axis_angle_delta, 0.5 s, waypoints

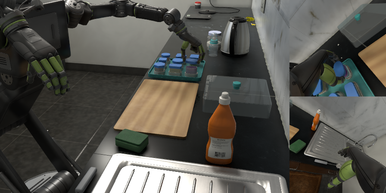R 452 -329 290, 0 0 -100, 100 0 0, 96, tips 15 -12 123, 21 106 124, 4 106 125, -13 107 122, -28 104 102. L 483 544 90, -1 0 -100, -97 -25 1, 53, tips 15 -13 124, 24 -80 126, 7 -82 125, -10 -43 56, -22 -42 50. Base. Camera 1033 -844 602, -46 78 -43, 87 50 -1

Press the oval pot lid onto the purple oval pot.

right position: 0.0 -0.1 0.0; rotation: 0.96 -0.23 0.18 0.1; thumb: 0.0 0.0 0.0
left position: 0.0 0.0 0.0; gripper: 3.8; thumb: 0.3 -3.2 -0.8; index: -0.1 1.7 -0.3; middle: 0.0 1.5 -0.3; ring: 0.0 0.1 0.0; little: 0.0 0.0 0.0
base: 0.0 0.0 0.0
